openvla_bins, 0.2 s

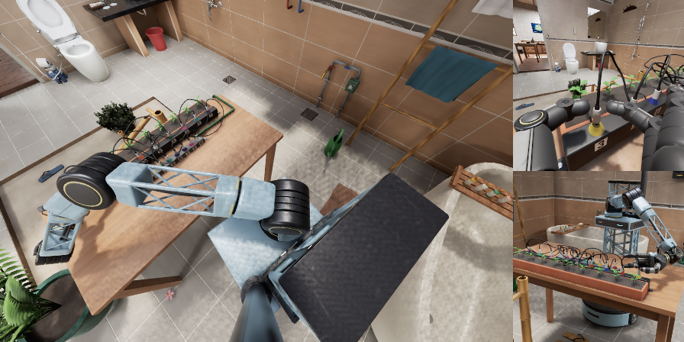R -817 81 778, -31 -77 56, 95 -28 15, 25, tips 0 -26 158, 30 117 164, 0 22 160, -30 111 167. Base. Camera 831, 0 -49 -87

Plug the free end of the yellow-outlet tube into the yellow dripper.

128 128 128 128 128 128 36 128 129 128 128 130 126 128 127 128 128 133 124 128 128 128
